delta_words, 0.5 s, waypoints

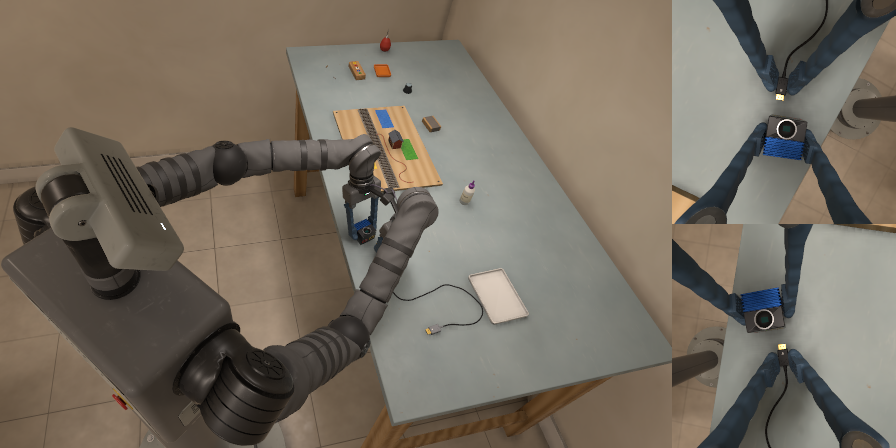R 226 1033 732, -14 97 22, 85 0 53, 14. L 169 1035 794, 14 97 -22, -84 0 -54, 48. Camera 1060, 7 79 61, 100 -9 0

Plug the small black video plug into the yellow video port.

R left 12 down 1 away 15 tipaway 1 ccw 1 close 13 L down 2 tipaway 0 close 10
